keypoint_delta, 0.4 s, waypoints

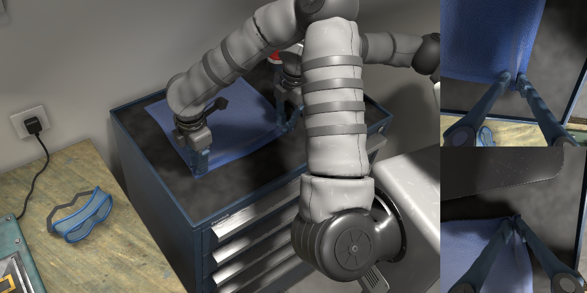R 198 831 832, 0 100 0, 55 0 -84, 6. L -34 829 683, 9 99 6, 55 0 -84, 13. Camera 847, 2 74 67, 100 -2 0

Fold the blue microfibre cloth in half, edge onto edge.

R497501505497500504502500496 L497501504495500507503500495
